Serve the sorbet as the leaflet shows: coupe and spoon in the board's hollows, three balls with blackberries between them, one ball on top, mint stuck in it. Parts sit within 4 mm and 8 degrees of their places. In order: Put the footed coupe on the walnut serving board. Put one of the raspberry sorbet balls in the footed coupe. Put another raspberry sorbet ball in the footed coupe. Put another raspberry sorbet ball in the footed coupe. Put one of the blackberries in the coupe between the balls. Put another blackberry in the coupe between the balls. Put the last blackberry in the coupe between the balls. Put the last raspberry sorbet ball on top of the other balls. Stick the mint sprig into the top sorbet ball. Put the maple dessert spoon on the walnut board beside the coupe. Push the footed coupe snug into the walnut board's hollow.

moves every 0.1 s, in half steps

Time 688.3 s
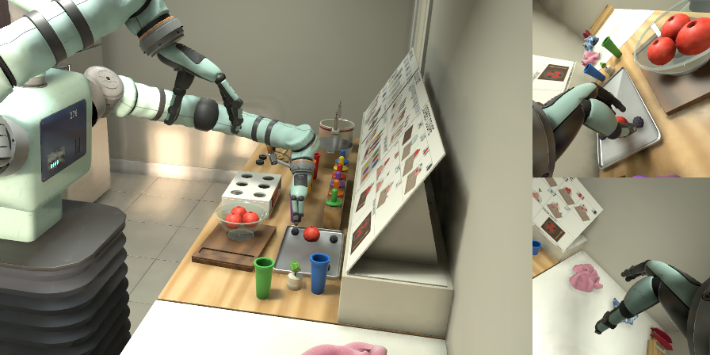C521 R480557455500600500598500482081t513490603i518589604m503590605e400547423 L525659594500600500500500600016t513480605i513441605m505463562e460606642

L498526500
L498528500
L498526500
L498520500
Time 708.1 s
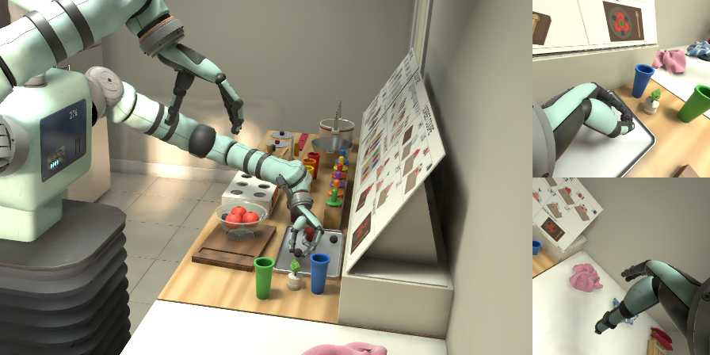C521 R480557455500600500598500482081t513490603i518589604m503590605e400547423 L525663553459564435411486543009t512476604i513446606m506463558e459622629

L498532498489498506500
L498524500494498503500
L498512500
hold
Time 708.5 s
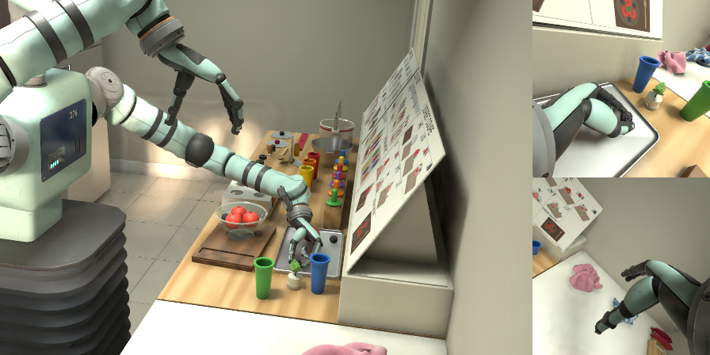C521 R480557454500600501598500482081t513490603i518589604m503590605e400547423 L525669553458558431411486543009t512476604i513447606m506463558e458626625

hold
Lt501497500i500504499
Lt500499500i500501500
Lt500501500i500499500
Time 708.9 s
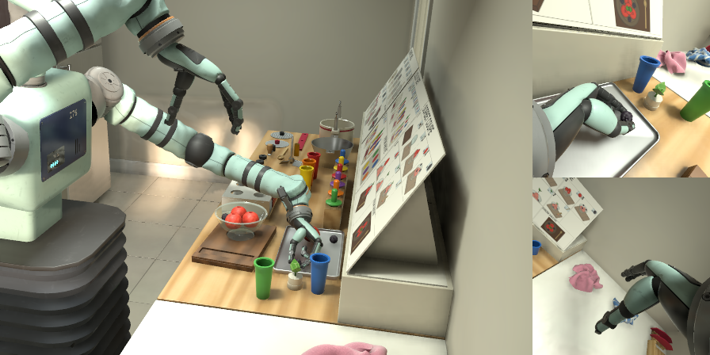C521 R480557455500600501598500482081t513490603i518589604m503590605e400547423 L525669553458559431411486543009t513476605i513447606m506463558e458626625

Lt500501500i500498500
Lt500502500i500498500
Lt500503500i500497500
Lt500504500i500495500m500500501
